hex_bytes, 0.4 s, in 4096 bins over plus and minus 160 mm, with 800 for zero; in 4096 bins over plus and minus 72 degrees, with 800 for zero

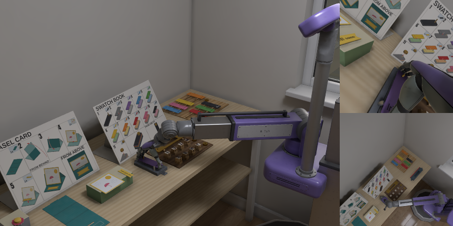R -101 1104 1695, 0 100 -5, -79 3 62, 93, tips 15 -18 117, 22 113 114, 3 114 118, -13 113 115, -29 104 97. Base. Camera 1135, 0 45 90, 100 0 0

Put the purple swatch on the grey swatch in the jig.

7F98058327EA80380C0008197E97FA7FB8227F38048187FF7FC8397E8800800800800800800
